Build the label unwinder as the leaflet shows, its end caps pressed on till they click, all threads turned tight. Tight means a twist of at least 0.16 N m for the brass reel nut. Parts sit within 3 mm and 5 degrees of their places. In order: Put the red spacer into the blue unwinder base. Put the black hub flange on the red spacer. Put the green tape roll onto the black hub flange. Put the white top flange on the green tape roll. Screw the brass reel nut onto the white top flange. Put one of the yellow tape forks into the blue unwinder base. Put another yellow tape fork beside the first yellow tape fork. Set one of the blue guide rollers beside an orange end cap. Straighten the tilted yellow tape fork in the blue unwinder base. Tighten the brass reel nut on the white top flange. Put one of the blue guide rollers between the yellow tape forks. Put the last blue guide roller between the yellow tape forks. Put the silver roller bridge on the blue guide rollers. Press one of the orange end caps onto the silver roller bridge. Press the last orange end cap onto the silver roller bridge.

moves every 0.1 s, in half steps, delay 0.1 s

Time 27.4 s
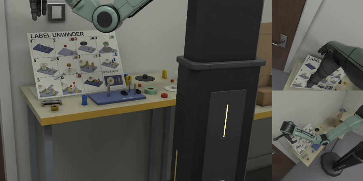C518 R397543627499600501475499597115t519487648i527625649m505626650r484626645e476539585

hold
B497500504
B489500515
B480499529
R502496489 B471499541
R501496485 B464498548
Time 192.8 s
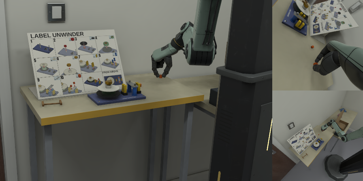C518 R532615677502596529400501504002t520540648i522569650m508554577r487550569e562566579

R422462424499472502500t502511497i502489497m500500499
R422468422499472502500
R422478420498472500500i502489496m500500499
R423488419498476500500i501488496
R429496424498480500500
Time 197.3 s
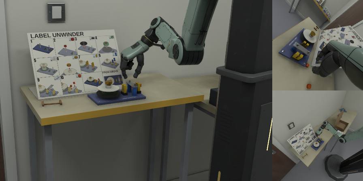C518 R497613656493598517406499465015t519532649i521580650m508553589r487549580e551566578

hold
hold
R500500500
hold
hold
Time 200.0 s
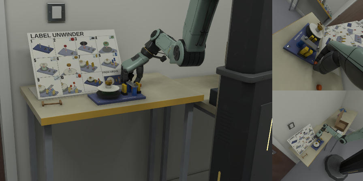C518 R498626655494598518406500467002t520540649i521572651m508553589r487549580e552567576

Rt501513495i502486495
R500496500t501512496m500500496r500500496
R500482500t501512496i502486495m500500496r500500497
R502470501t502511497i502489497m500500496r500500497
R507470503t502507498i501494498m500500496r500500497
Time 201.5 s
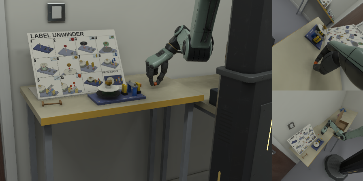C518 R528622664492598517409500458001t520541649i521570650m508554577r486551568e560564585

R529510508500498498500t502512496i502489496
R511504502t501508498i501492498
Rt501506498i500494498
Rm500500501r500500501
Rm500499502r500500502
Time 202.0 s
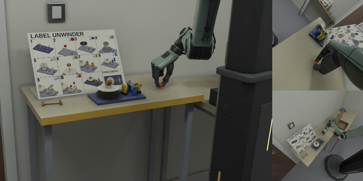C518 R534624665492598517410500457001t520542648i521571651m508554576r486551568e562562587

hold
hold
R500502500
R500506500
R500508500
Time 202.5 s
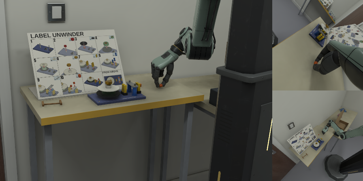C518 R534624665492598517410500457001t520542648i521571651m508553578r486551570e562562587

R500508500
hold
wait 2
Rt501503499i501497499
Rt501500500i500499500
Rt500499500i500501500
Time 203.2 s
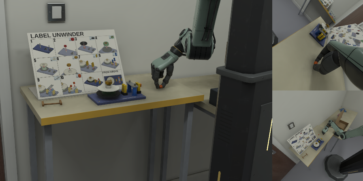C518 R534625665492598517410500457001t520541648i521571651m508553578r486551570e562562587

hold
Rt500499500i500501500
Rt500499500i500501500
Rt500495500i499505500
Rt500492500i499508499m500501504r500498505
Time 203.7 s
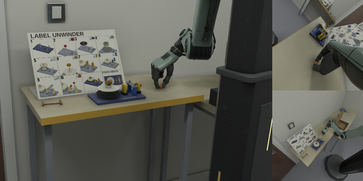C518 R534625665492598517410500457004t520539648i521573651m508553578r486551570e562562587

Rm500500505r500498507
Rt500497500r500498507
Rm500500503r500499505
Rm500500503
R500492500
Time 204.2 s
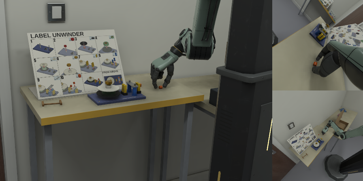C518 R534625665492598517410500457015t520532648i520581650m508553583r486549578e562562587

R500478500m499500503
R498470499504510499500i500499500
R497470497513528495500m500500503r500500501
R494472493519540493500
R492472492523546493500m500500502
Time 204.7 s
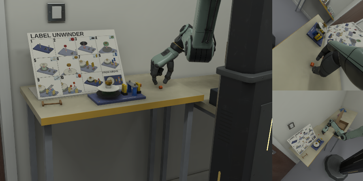C518 R533620665496598522406504467015t520532648i520581650m508553587r486548579e562565582

R490476492525550492500
R488482495524552490500
R486484495524552490500
R484486493527552492500
R482488492527550492500
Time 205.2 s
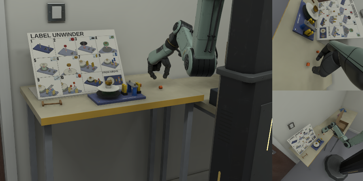C518 R532613664519590539402514515015t520532648i521580650m508553589r486548580e560572558

R482492492525548492500
R480494492523544493500
R480498494521540493500
R480504494519538492500
R481506496519538492500
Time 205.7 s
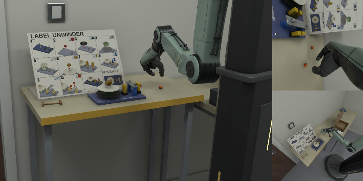C518 R528611662544579543420513559015t520532648i521580650m508553589r486548580e560574545

R483510498521538493500
R485516497521538493500
R490524500519538493500
R499530502517538494500
R501524504513528495500
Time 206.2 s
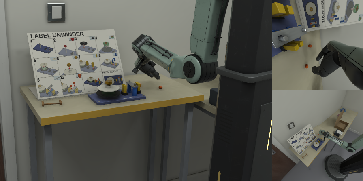C518 R525614661564568536448504585015t520532648i521580650m508553589r486548580e557573547

R500510502507512496500
hold
hold
hold
hold
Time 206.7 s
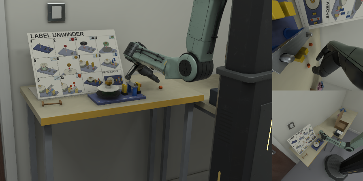C518 R525617662570564532459500591015t520532648i521580650m508553589r486548580e554573550

hold
R509508502499500502500
R515516505497498507500
R520522506496494509500
R522522505495492512500
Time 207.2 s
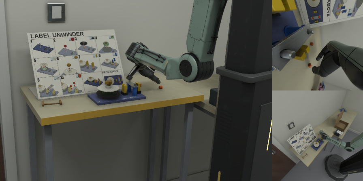C518 R527619662568566531459500591015t520532648i521580650m508553589r486548580e555573549

R522526505494494510500
R518526506496496507500
R514522507
R509518504
hold
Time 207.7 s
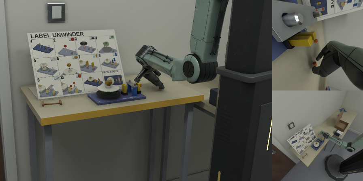C518 R532626664562572531455500589015t520532648i521580650m508553589r486548580e558573547

hold
Rt500501500
Rt500504500i500496500
hold
Rt500504500i501495500
Rt500504500i501494500
